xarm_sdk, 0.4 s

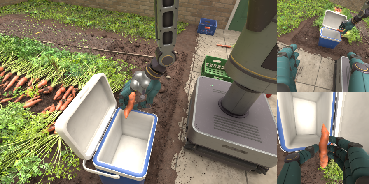R 392 -636 437, 11 -38 -92, 13 -91 39, 31, tips 0 -30 229, 37 34 234, 0 30 233, -37 32 234. L 644 15 682, 3 -81 -58, -95 -20 23, 202, tips 0 120 232, 37 -117 234, 0 -117 234, -37 -117 234. Camera 944 -427 1069, -71 -22 -67, -34 94 5
right.set_servo_cartesian([392.2, -635.6, 437.3, 156.8, -3.1, 9.6])
right.set_gripper_position(131)
right.move_thumb(0.0, -30.0, 229.3)
right.move_index(36.8, 33.6, 234.0)
right.move_middle(0.0, 29.5, 233.4)
right.move_ring(-36.8, 31.9, 234.0)
left.set_servo_cartesian([644.4, 14.8, 682.4, 158.3, -51.0, -61.1])
left.set_gripper_position(850)
left.move_thumb(0.0, 119.6, 231.8)
left.move_index(36.8, -116.9, 234.5)
left.move_middle(0.0, -116.9, 234.5)
left.move_ring(-36.8, -116.9, 234.5)

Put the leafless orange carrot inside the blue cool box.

right.set_servo_cartesian([491.3, -606.2, 440.3, 169.4, 0.1, 6.8])
right.set_gripper_position(71)
right.move_thumb(0.0, -13.0, 223.3)
right.move_index(36.9, 22.2, 231.0)
right.move_middle(0.0, 22.3, 231.3)
right.move_ring(-36.9, 22.5, 231.0)
left.set_servo_cartesian([644.4, 15.1, 682.5, 158.4, -51.1, -61.1])
